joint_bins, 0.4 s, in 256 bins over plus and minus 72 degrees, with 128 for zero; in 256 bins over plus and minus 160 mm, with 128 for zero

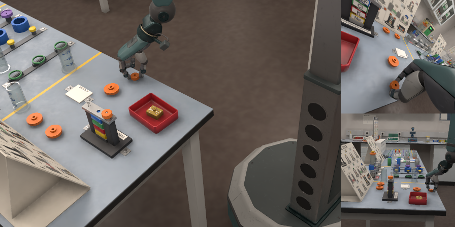R joints -51 89 86 -32 0, 377 417 877, 0 0 -100, 63 78 0, 11, tips 15 28 124, 15 64 125, 6 44 68. Torso joints 980. Base. Camera -610 1089 1826, 56 -45 -69, -70 -71 -10

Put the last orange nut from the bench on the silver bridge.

127 116 140 128 128 0 128 128 128 128 128 128 128 128 125 128 128 128 128
